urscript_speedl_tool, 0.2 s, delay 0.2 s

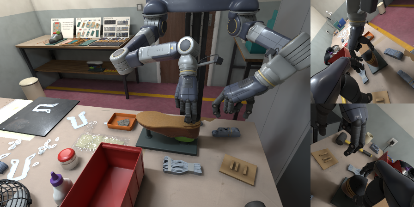R 110 405 513, 5 100 -2, -20 -1 -98, 59, tips 15 10 124, 24 83 125, 6 84 125, -10 41 62, -22 39 57. L 226 359 449, 0 100 0, 97 0 -24, 66, tips 15 -6 124, 24 -87 125, 6 -87 125, -10 -40 66, -22 -39 60. Base. Camera 566, -3 56 82, 100 6 0

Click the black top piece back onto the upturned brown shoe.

speedl(in_tool([0.002, 0.001, -0.007, -0.01, -0.09, 0.04]), a=5) # right
rq_move(168) # right
set_thumb([0.000, 0.023, -0.005]) # right
set_index([-0.005, -0.006, -0.005]) # right
set_middle([0.000, 0.000, -0.005]) # right
set_ring([0.000, 0.000, -0.006]) # right
set_little([-0.002, -0.001, -0.006]) # right
speedl(in_tool([0.000, 0.000, 0.000, 0.00, 0.00, 0.00]), a=5) # left
rq_move(78) # left
set_thumb([0.000, 0.000, 0.000]) # left
set_index([0.000, 0.000, 0.000]) # left
set_middle([0.000, 0.000, 0.000]) # left
set_ring([0.000, 0.000, 0.000]) # left
set_little([0.000, 0.000, 0.000]) # left
set_base([0.000, 0.000, 0.00])
